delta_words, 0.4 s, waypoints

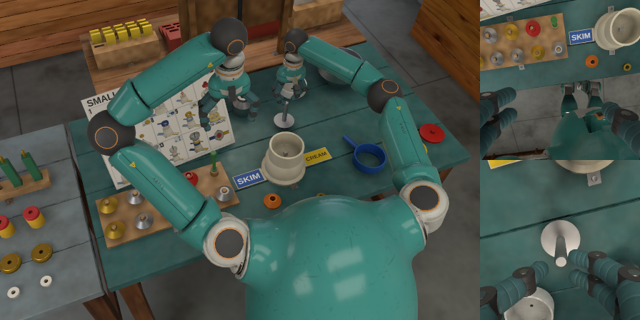R 177 1053 1044, 0 100 0, -98 0 -20, 20, tips 0 -20 144, 12 16 146, -12 16 146. L -11 772 695, 0 100 0, 98 0 19, 88, tips 0 52 146, 12 -53 146, -12 -53 146. Base. Camera 1174, 1 80 60, 100 -2 0

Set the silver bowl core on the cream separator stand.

R right 2 down 34 open 5t500499501i500504501m500504501 L right 0 close 11t500499500i500503500m500503500
